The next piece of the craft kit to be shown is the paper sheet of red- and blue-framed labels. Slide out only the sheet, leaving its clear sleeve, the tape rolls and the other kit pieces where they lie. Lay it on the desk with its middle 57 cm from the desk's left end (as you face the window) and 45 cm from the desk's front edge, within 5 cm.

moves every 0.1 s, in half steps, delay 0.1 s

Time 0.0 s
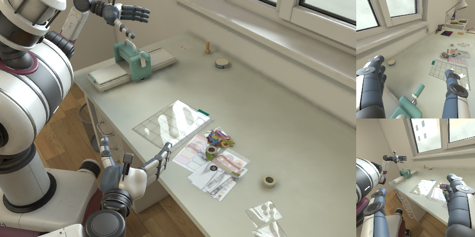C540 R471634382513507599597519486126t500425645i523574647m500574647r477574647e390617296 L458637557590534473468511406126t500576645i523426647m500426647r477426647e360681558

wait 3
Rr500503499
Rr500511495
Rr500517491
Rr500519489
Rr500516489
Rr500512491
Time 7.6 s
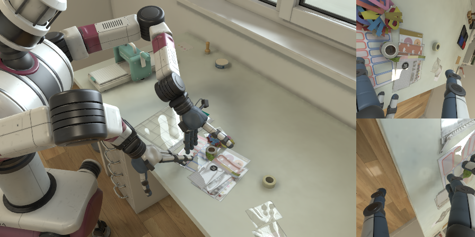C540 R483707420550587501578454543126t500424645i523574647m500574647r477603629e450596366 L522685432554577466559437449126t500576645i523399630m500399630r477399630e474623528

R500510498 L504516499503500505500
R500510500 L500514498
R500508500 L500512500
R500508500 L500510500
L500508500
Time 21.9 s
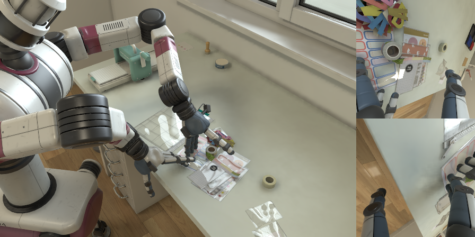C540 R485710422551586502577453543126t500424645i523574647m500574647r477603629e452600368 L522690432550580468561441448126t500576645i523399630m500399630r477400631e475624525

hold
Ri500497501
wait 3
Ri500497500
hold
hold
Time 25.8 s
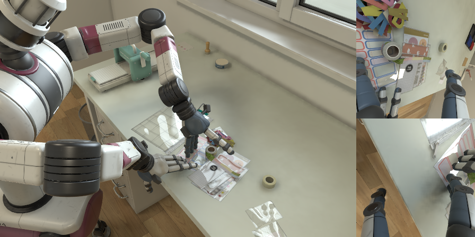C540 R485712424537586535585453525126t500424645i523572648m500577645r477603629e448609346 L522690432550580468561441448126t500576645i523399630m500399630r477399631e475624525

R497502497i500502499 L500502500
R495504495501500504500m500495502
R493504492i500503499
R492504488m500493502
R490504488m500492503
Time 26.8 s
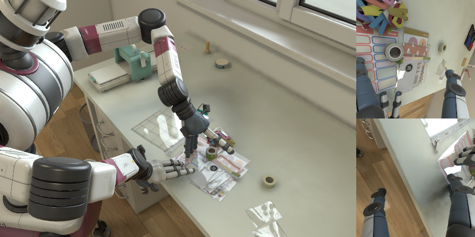C540 R481712420533584543587455521126t500424645i523574647m500576646r477603629e445611338 L522690432551580468561440449126t500576645i523399630m500399630r477400631e475624525

Rm500490503
hold
R498504500
hold
Rm500490504
hold
Rm500489504
hold
hold
Rm500489504
Rm500488504
hold
hold
hold
Rm500488504
hold
Rm500487504
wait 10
Rm500487505
hold
hold
hold
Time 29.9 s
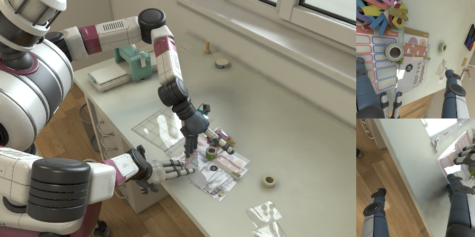C540 R482711420533584543587455521126t500424645i523574647m500574647r477603629e445611337 L522690432551580468561440448126t500576645i523399630m500399630r477399631e475624525

hold
Rm500486504
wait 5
Rm500487504
hold
hold
hold
hold
Rm500487503
hold
hold
Rm500487504
hold
hold
hold
hold
R500502498486500497500
R502498498472500490500m500487505
R502496498464500486500m500488505e520464566
R500496498462502486500
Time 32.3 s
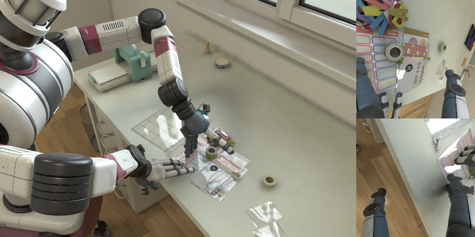C540 R482711420537586536585453525126t500424645i523574647m500572647r477603629e446609341 L522690432551580468561440448126t500576645i523399630m500399630r477399631e475624525

R500496498462502488500m500492503
R500498498464500488500m500494502
R503500497468500487500m500496501
R501504496472500488500m500498500
R500510498481500494500m500499500
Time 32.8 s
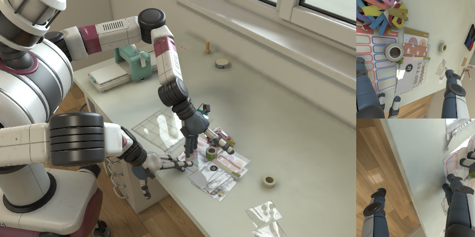C540 R483710419548587508579453539125t500424645i523574647m500567649r477603629e451601359 L522690432551580468561440448126t500576645i523399630m500399630r477399631e475624525

R500512498490500498500i500499500m500501500 L502504500
R499512496496500501500m500501500
R497510495i500495502m500501500
R495508493m500500499
R494508490i500491504m500500499
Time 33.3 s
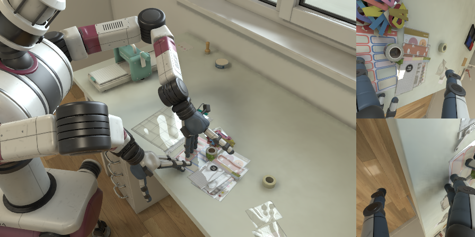C540 R482711418552585501577453544126t500425645i523580644m500572648r477603629e452602365 L522690432551580468561440448126t500576645i523399630m500399630r477399631e474624525

R492506488i500490504
R490504488i500488505
R494504490i500486505m500499501
Ri500484506
Ri500484506
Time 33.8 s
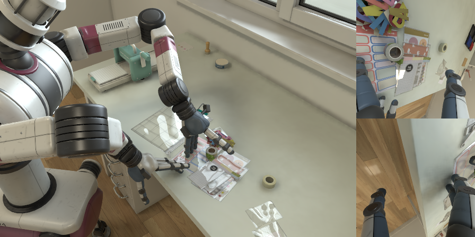C540 R481711416552586501577453544126t500424645i523580644m500574646r477603629e451602363 L522690432551580468562441449126t500576645i523399630m500399630r477399630e475624525

L502504500500500498500
Ri500484506
Ri500484505
Ri500483506
Ri500482506
Ri500482506
Ri500481506
Rm500501500
Ri500480506
hold
Ri500479507
hold
Ri500479507
Ri500478507
Ri500478506
hold
Ri500477506
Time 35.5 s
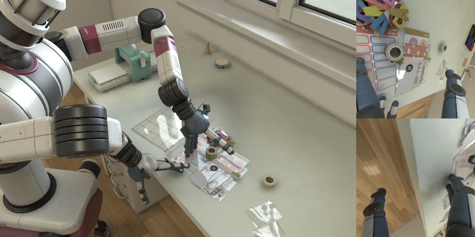C540 R481711416552585501577453543126t500424645i523575646m500574647r477603629e451601362 L522690432551580469562441448126t500576645i523399630m500399630r477399631e475624525

hold
hold
Ri500477506
hold
hold
Ri500477506
hold
Ri500476506
hold
hold
hold
hold
hold
hold
hold
Ri500476507
hold
hold
hold
Ri500475506
hold
hold
Ri500475506
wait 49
Ri500475505
hold
hold
Ri500475506
hold
hold
hold
hold
Ri500476507
hold
hold
hold
hold
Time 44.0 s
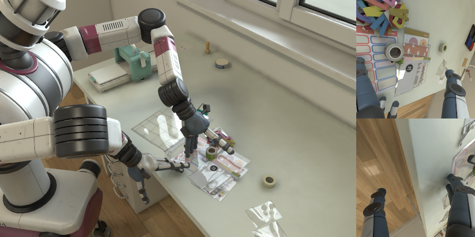C540 R481711416552585501576452543126t500424645i523574647m500574647r477603629e451601362 L522690432551580468562441448126t500576645i523399630m500399630r477399631e475624525

R497510497
hold
hold
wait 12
Ri500475506
hold
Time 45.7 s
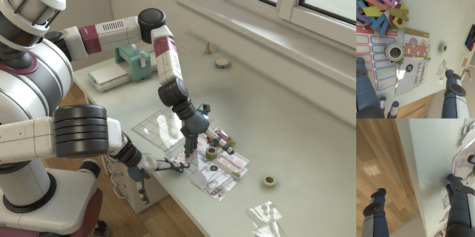C540 R481711416552585501577452543126t500424645i523574647m500574647r477603629e451601362 L522690432551580468562441448126t500576645i523399630m500399630r477399631e475624525

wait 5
Ri500476506
hold
hold
R498500498493500503500
R500490498489500502500
R503486503488500499500
R506490510490500500500i500482504
R510498512i500488503
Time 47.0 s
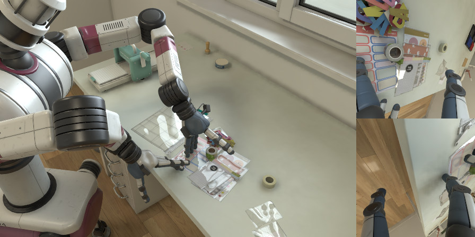C540 R481708416554584496576453546126t500424645i523563650m500574647r477603629e451599365 L522690432551580469562441448126t500576645i523399630m500399630r477399630e475624525

R510506512i500493501
R506512510i500498501
R503516507i500502500
R501516504497498503500i500504499
R502516502i500505499 L504502501
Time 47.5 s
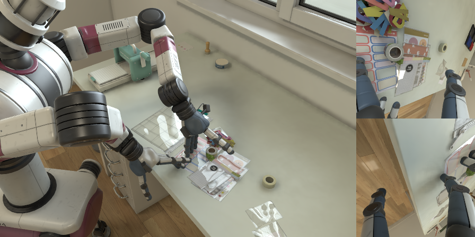C540 R483708417555584495576453546126t500424645i523562650m500574647r477603629e451599368 L522690432551580469562441448126t500576645i523399630m500399630r477399630e475624525

R503514503i500506499 L504500501
R503512503497500503500i500505499 L502494500
Ri500504499 L503486503498500500500
Ri500502499 L506482510496500501500
L512484521491500502500
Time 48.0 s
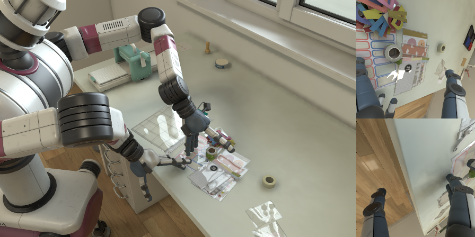C540 R483709418554584495576454546126t500424645i523573647m500574647r477603629e452600369 L523688432551580468561440449126t500576645i523399630m500399630r477399630e474623526

L516488530489500504500
Ri500500499 L522494542486500507500
Ri500499500 L525498546484500509500
L524500548484500509500
Ri500499501 L523502544486500507500
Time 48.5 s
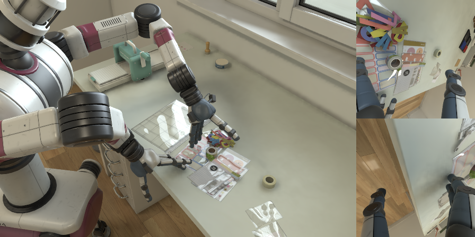C540 R483710418554584495576454547126t500424645i523574646m500574647r477603629e452600369 L527686442547578459565438456126t500576645i523399630m500399630r477399630e470624536

L517506532490500506500
L513512523493500505500
L508512512
L503510505
Ri500498501
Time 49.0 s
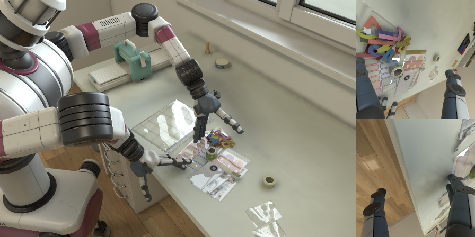C540 R483710418554584495576454547126t500424645i523575646m500574647r477603629e452600369 L531687448544577453567438460126t500576645i523399630m500399630r477399630e466626543

hold
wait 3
Ri500497501 L500504500
hold
hold
hold
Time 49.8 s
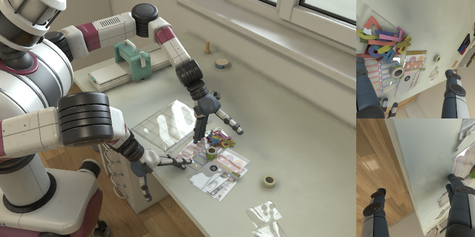C540 R483710418554584495576454546126t500424645i523575646m500574647r477603629e452600369 L531688448544577453567438460126t500576645i523399630m500399630r477399630e467626543

Ri500497502
hold
hold
Ri500496501
Ri500496501
hold
hold
hold
hold
Ri500496502
hold
Ri500495502
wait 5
R498496498i500495501 L503500507
R498490498 L505498513
R498486500 L505500515
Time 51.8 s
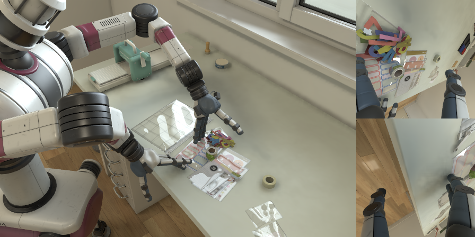C540 R483709418554584495576454546126t500424645i523574647m500574647r477603629e452600369 L531688448544577453567438460126t500576645i523399630m500399630r477399630e466626543

R499482504i500499500 L504502511
R503486507i500503499 L503506507
R506492511i500504499 L502508502
R507500514 L500510500
R508506512 L500508500
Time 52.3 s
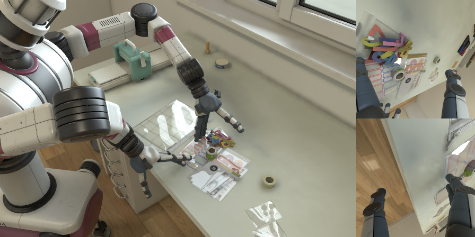C540 R483706419553584494576455547126t500424645i523572647m500574647r477603629e451597370 L532689451544577453567438460126t500576645i523399630m500399630r477399630e466626544

R505510507 L500506502
R503514503
R502514500
R500512498
R500510498
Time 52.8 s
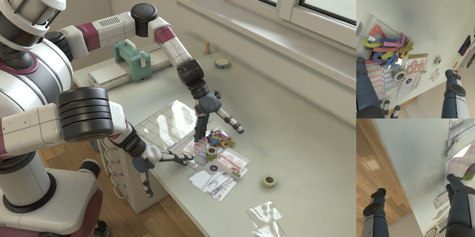C540 R484709421553584494576455547126t500424645i523574647m500574647r477603629e452599372 L532689451543577454567438460126t500576645i523399631m500399630r477399630e466626544

R500510500
hold
hold
Ri500496502
Ri500495502
